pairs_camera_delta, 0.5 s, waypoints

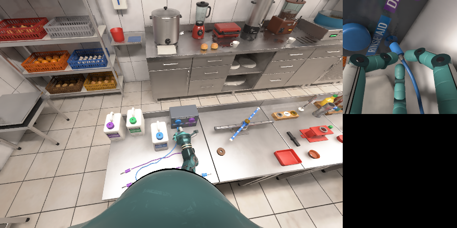R 52 127 900, -21 -28 94, 8 95 30, 15, tips 0 -12 148, 16 9 150, -15 9 150. Base. Camera 829, 0 -61 -79

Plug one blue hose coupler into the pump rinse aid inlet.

position x=+0 y=+0 z=+1 grip=-7 thumb thumb_x=+0 thumb_y=-2 thumb_z=+4 index index_x=-4 index_y=-3 index_z=+2 middle middle_x=+5 middle_y=-3 middle_z=+2 | base forward=+0 left=+0 turn_left=+0.0
